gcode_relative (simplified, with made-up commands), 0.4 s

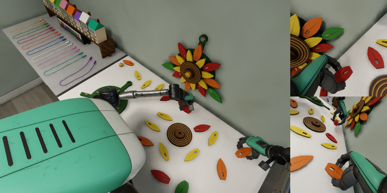R 619 -333 59, 0 1 -100, 42 91 0, 38, tips 15 17 125, 24 70 126, 6 71 126, -10 40 60, -21 40 55. L 626 28 68, 1 0 -100, -99 17 -1, 38, tips 15 -18 125, 23 -71 125, 6 -71 126, -10 -40 61, -21 -39 55. Base. Camera 88 -185 855, 43 43 -79, 71 -71 0

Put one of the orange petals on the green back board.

T1 G91 G1 X-27.7 Y44.2 Z6.3 A0.2 B-0.2 C-4.9 S23.4
T1 M100 (ring) 0.1 1.0 -1.5
T1 M100 (little) -0.5 1.5 -2.8
T2 G91 G1 X-55.8 Y71.9 Z13.6 A-0.2 B0.3 C-7.2 S23.5
T2 M100 (ring) 0.0 0.1 -1.8
T2 M100 (little) -0.4 -1.0 -1.2
